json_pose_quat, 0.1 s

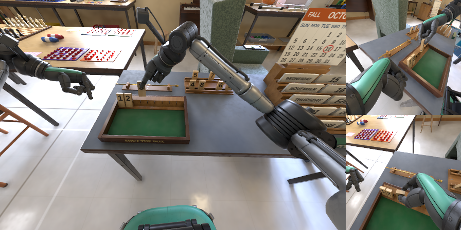R 595 69 120, -23 62 -75, 95 -2 -32, 0, tips 15 37 124, 16 59 126, 7 45 63, -10 43 56, -22 42 51. L 573 273 84, -53 -48 -70, -75 65 13, 0, tips 21 -44 81, 18 -48 125, 6 -43 74, -10 -40 66, -22 -39 60. Base. Head -5 33. Camera 221 -7 386, 63 -7 -77, -8 -100 3
{"right": {"position": [0.595, 0.069, 0.120], "rotation": [0.334, -0.704, -0.615, -0.125], "gripper": 0.000, "thumb": [0.015, 0.037, 0.124], "index": [0.016, 0.059, 0.126], "middle": [0.007, 0.045, 0.063], "ring": [-0.010, 0.043, 0.056], "little": [-0.022, 0.042, 0.051]}, "left": {"position": [0.573, 0.273, 0.084], "rotation": [0.371, 0.408, -0.827, 0.105], "gripper": 0.000, "thumb": [0.021, -0.044, 0.081], "index": [0.018, -0.048, 0.125], "middle": [0.006, -0.043, 0.074], "ring": [-0.010, -0.040, 0.066], "little": [-0.022, -0.039, 0.060]}, "base": [0.000, 0.000, 0.000], "head": [-0.086, 0.574]}

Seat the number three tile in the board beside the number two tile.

{"right": {"position": [0.586, 0.098, 0.098], "rotation": [0.342, -0.703, -0.612, -0.120], "thumb": [0.016, 0.048, 0.120], "index": [0.018, 0.048, 0.121], "little": [-0.021, 0.041, 0.051]}, "left": {"position": [0.573, 0.272, 0.084], "index": [0.017, -0.048, 0.124]}}
